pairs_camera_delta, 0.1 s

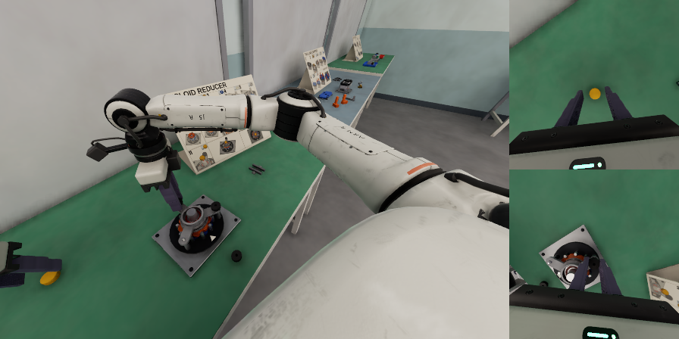R -216 89 470, 0 74 67, -27 -65 71, 25. L -484 228 376, -16 49 86, 89 -30 34, 53. Base. Camera 465, 0 -74 -67

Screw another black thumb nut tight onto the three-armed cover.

R: position x=+1 y=+0 z=-1 rotation rx=-0.5 ry=+21.5 rz=+19.5 grip=-12 | L: position x=+0 y=+0 z=+0 | base forward=+0 left=+0 turn_left=+0.0
